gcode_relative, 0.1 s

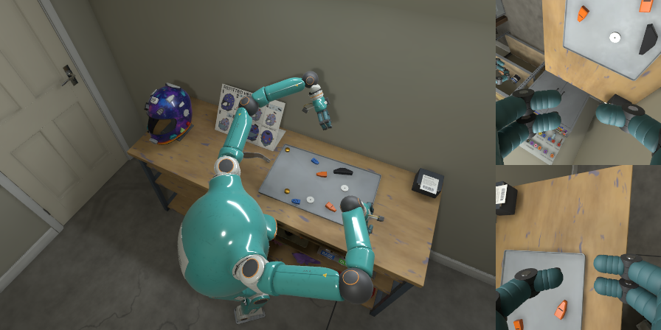R 557 -128 1077, 56 1 -83, -54 -76 -37, 27, tips 0 -23 130, 12 22 131, -12 22 131. L 557 306 1202, 25 -60 -76, 52 75 -42, 31, tips 0 25 130, 12 -23 131, -12 -23 131. Base. Camera -24 -567 2211, 13 60 -79, 96 -27 -5

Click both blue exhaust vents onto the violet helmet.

T1 G91 G1 X0.1 Y-0.2 Z-4.2 A0.0 B0.0 C0.0 S27.0
T2 G91 G1 X1.5 Y0.1 Z-4.1 A0.0 B0.0 C0.0 S31.0
